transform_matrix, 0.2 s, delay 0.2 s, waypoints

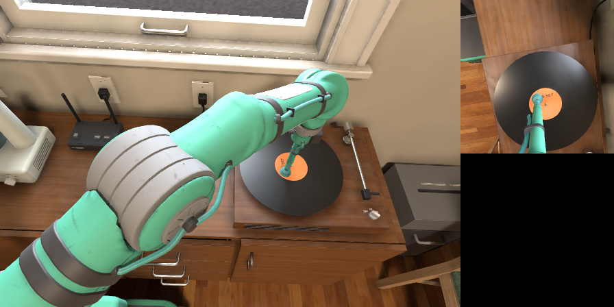R 556 529 78, 0 0 -100, 0 100 0, 0. Camera 371 132 753, 3 56 -83, 100 2 5
matrix: -1.000 0.000 0.002 0.556 0.000 1.000 0.000 0.529 -0.002 0.000 -1.000 0.078; gripper: 0.000

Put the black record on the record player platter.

matrix: -1.000 0.001 0.000 0.556 0.001 1.000 -0.001 0.528 0.000 -0.001 -1.000 0.076; gripper: 0.040
